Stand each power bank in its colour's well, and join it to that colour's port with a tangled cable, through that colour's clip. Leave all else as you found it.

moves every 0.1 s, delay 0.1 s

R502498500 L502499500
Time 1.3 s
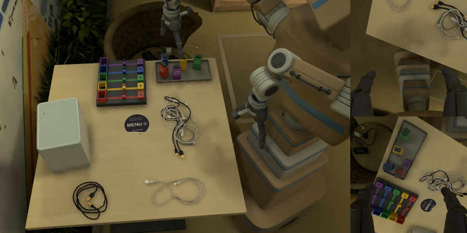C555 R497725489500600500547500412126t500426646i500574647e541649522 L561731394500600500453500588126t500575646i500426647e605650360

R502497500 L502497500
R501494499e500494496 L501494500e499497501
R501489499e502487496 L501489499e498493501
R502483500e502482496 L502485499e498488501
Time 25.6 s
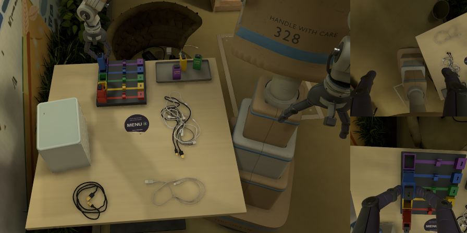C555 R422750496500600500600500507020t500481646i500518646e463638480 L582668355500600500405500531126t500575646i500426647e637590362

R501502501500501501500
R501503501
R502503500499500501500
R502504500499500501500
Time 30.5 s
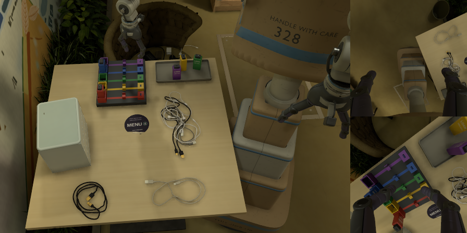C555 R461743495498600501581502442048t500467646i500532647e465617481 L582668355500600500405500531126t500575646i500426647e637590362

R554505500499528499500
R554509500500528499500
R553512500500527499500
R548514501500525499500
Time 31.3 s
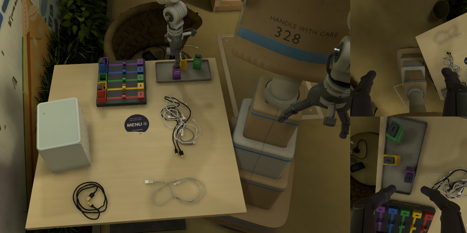C555 R501750494500600501520501402048t500467646i500532647e464640483 L582668355500600500405500531126t500575646i500426647e637590362

hold
R501498501
hold
hold
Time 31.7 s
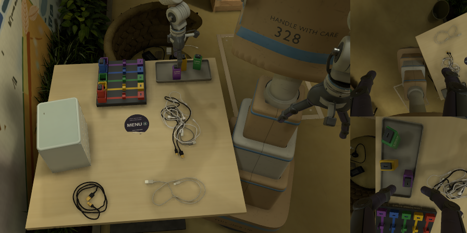C555 R503751494500600500517500401048t500467646i500532647e465642483 L582668355500600500405500531126t500575646i500426647e637590362

R501506501500502500500t500505500i500495500
R500514501500505500500
R500520500500505500500t500505500i500495500
R501522501500505500500t500505500i500495500
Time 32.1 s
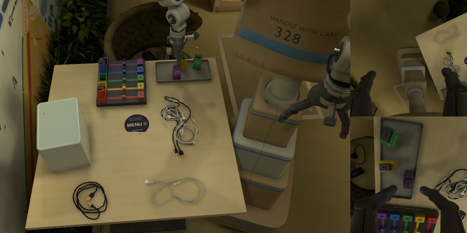C555 R503754494500600500514500401042t500470646i500529647e465645483 L582668355500600500405500531126t500575646i500426647e637590362

R501520501t500505500i500495500
R501515501t500505500i500495500
R501508500t500505500i500495500
Rt500505500i500495500
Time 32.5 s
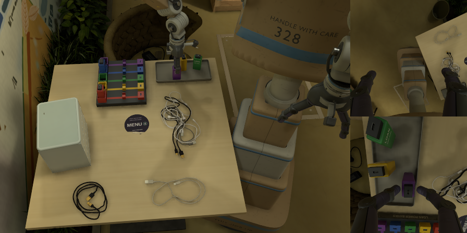C555 R503763494500600500509500400032t500476646i500524647e466652483 L582668355500600500405500531126t500575646i500426647e637590362

Rt500505500i500495500
Rt500502500i500495500
R501499501t500504499i500494498
Rt500510496i500485494
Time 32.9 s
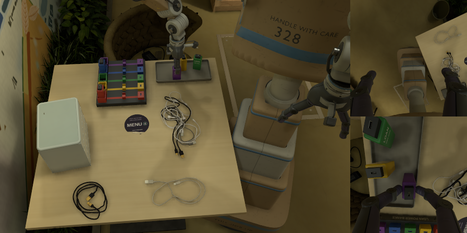C555 R503764494500600500509500400023t500480646i500520647e467653482 L582668355500600500405500531126t500575646i500426647e637590362

Rt500516493i500478490
Rt500517493i500477490
R502497501i500477490
R502493501
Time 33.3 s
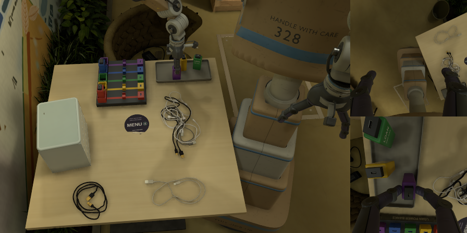C555 R503764494500600500509500400020t500481646i500518646e467653482 L582668355500600500405500531126t500575646i500426647e637590362

R500488501
R497478501500498500500
R493469502500495500500
R482466504500488500500
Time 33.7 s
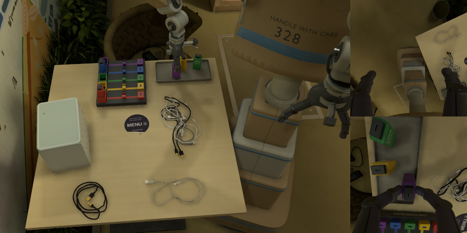C555 R502761494500600500510500400020t500482646i500518646e466648483 L582668355500600500405500531126t500575646i500426647e637590362

R469466505500482500500
R460469506500477500500
R455472508500473500500
R452473509499471500500
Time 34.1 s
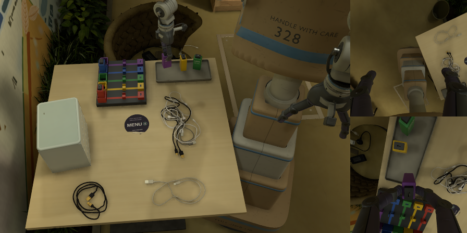C555 R492747496500600500531500405020t500482646i500518646e464627483 L582668355500600500405500531126t500575646i500426647e637590362

R450473509499471500500
R451476508500472500500
R449480508500471501500
R449488508500471501500
